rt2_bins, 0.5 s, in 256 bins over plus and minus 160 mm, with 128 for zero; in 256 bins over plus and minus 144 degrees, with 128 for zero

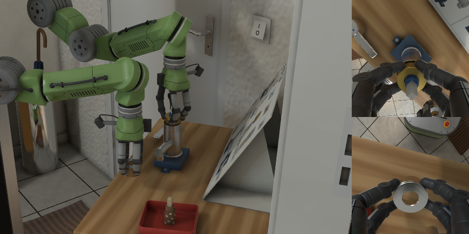R 452 -91 67, 0 0 -100, -26 97 0, 30, tips 18 -23 146, 18 23 146, -18 25 146, -18 -24 146. L 513 78 142, -1 0 -100, 71 -71 -1, 12, tips 22 13 144, 18 -15 145, -18 -19 145, -18 23 146. Camera 890 -1191 777, -25 87 -43, 96 29 2

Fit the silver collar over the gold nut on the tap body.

0 128 128 128 128 128 128 224 128 128 128 128 128 128 128 128 128 128 128 128 128 127 129 128 128 128 169 129 148 134 128 101 137 128 101 136 128 156 137
